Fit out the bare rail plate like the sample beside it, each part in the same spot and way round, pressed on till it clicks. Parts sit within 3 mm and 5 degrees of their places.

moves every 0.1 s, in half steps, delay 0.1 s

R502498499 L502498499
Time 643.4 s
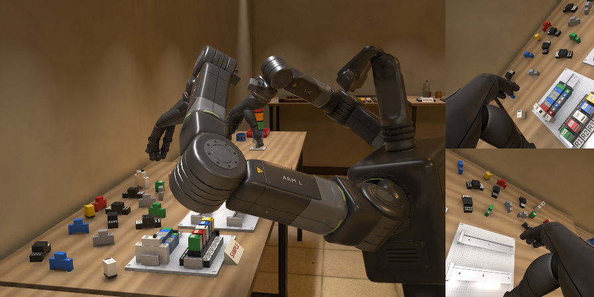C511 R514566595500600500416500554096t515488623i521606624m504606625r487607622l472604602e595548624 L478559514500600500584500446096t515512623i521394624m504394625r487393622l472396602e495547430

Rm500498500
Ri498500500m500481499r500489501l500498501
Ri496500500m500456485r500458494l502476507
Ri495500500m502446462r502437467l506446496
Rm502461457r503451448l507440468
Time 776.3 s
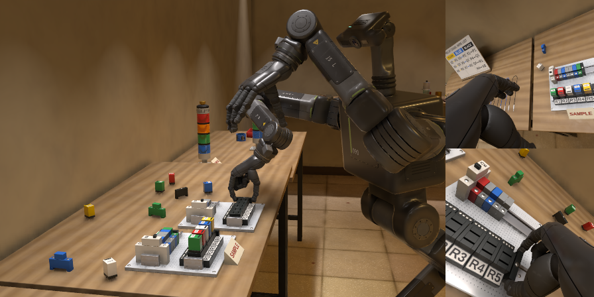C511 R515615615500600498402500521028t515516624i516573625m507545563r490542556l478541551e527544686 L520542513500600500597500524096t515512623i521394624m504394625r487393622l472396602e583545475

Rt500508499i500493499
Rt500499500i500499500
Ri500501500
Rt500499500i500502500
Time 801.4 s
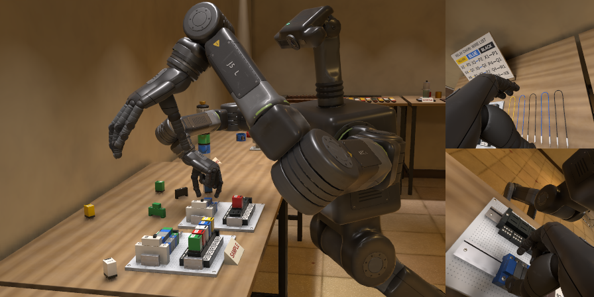C511 R487606606501600500597499477031t515515624i515578626m506545568r490541560l478540554e508558666 L470541457500600500597500525096t515512623i521394624m504394625r487393622l472396602e534545418

R453454407500516500500m500499505r500500502e422492449
R447466392500522500500l500500503
R444478389500524500500r500500502
R445484386498524501500r500500502
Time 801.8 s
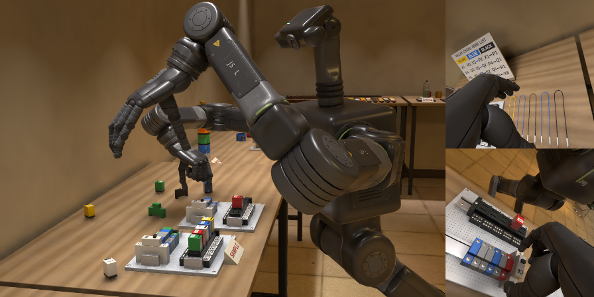C511 R477597587501600500594499465034t515513624i515580626m506544574r490541563l479539559e491557653 L470542456500600500597500525096t515512623i521394624m504394625r487393622l472396602e534545418

R442488385499526503500r500500502l500500501
R443492387499526503500r500500502e438492419
R442496385499526503500
R442498385499526503500
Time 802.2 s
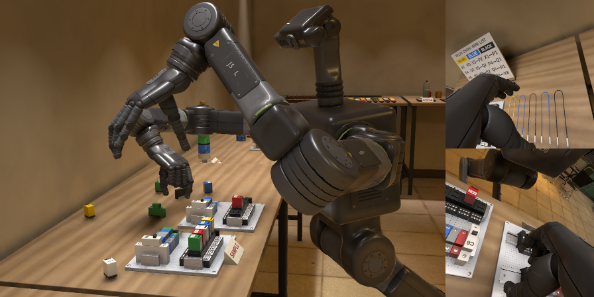C511 R465595563501600500586499449034t515513624i515581626m506544574r490541565l478539560e478556635 L470542456500600500597500525096t515512623i521394624m504394625r487393622l472396602e534545418

R442500385501526502500
R443504387501526502500e462496403
R441508388499526503500e468494401
R440510386499526503500e474498394
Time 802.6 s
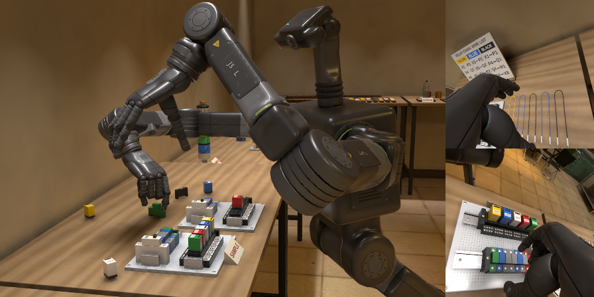C511 R453596539501600501575500434034t515513624i515581626m506544574r490541566l478539560e470556615 L470542456500600500597500525096t515512623i521394624m504394625r487393622l472396602e534545418

R441516388499526503500e481502391
R443520391499524503500e491504390
R449532402499520503500e498512389
R457542418499514503500e505518397
